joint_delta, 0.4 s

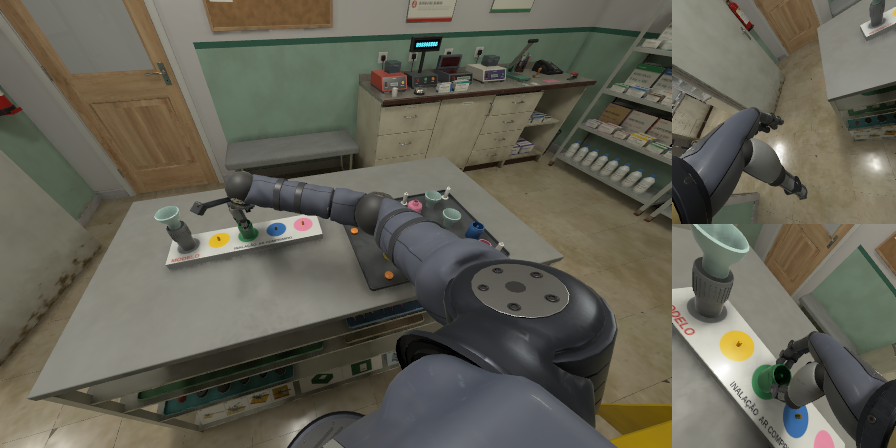R joints 63 28 -64 75 35 -69 49, 695 -174 80, 3 -1 -100, 100 -9 3, 30, tips 16 22 124, 24 66 125, 6 68 125, -11 43 56, -22 42 51. L joints -29 67 71 119 83 -97 6, 345 506 296, 0 0 -100, -100 0 0, 96, tips 15 12 123, 21 -106 124, 4 -106 125, -13 -107 122, -28 -104 102. Torso joints 737. Base. Head -41 45. Camera 106 -52 592, 54 -46 -70, -65 -76 0

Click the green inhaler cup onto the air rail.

R504502503507512482493485t503537486i497482494m500481493r500500500l500500500 L501502501499501499501500 T499 B500500500
